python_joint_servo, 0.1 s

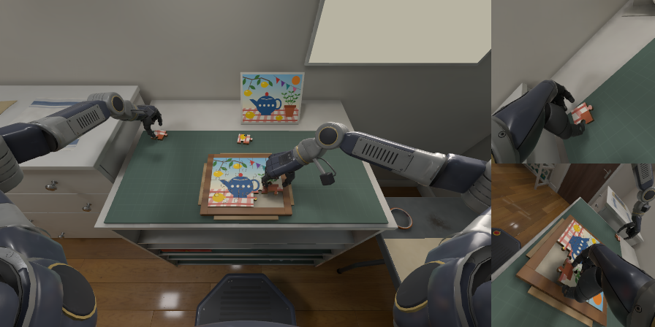R joints 49 77 -103 94 109 -53 -59, 425 -96 49, -1 3 -100, -4 100 3, 28, tips 15 17 124, 15 76 125, 7 43 68, -10 41 61, -22 40 55. L joints 44 85 -111 49 107 -33 -10, 682 356 49, 2 -1 -100, -99 16 -3, 32, tips 15 -14 125, 15 -79 125, 6 -43 74, -10 -40 66, -22 -39 59. Torso joints 613. Base. Head 0 54. Camera 108 0 605, 59 0 -81, 0 -100 0
right.servo_j([0.859, 1.352, -1.804, 1.637, 1.910, -0.931, -1.030])
right.gripper.move(0.028)
right.move_thumb(0.015, 0.017, 0.124)
right.move_index(0.015, 0.076, 0.125)
right.move_middle(0.007, 0.043, 0.068)
right.move_ring(-0.010, 0.041, 0.061)
right.move_little(-0.022, 0.040, 0.055)
left.servo_j([0.765, 1.484, -1.932, 0.849, 1.863, -0.574, -0.168])
left.gripper.move(0.032)
left.move_thumb(0.015, -0.014, 0.125)
left.move_index(0.015, -0.079, 0.125)
left.move_middle(0.006, -0.043, 0.074)
left.move_ring(-0.010, -0.040, 0.066)
left.move_little(-0.022, -0.039, 0.059)
torso.move(0.613)
base.move(0.000, 0.000, 0.000)
head.move(-0.002, 0.943)

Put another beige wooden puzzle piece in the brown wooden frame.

right.servo_j([0.860, 1.347, -1.806, 1.634, 1.908, -0.930, -1.035])
right.gripper.move(0.013)
right.move_thumb(0.015, 0.021, 0.124)
right.move_index(0.015, 0.071, 0.124)
right.move_little(-0.021, 0.040, 0.055)
left.move_thumb(0.015, -0.014, 0.124)
left.move_index(0.015, -0.078, 0.125)
left.move_little(-0.021, -0.039, 0.059)
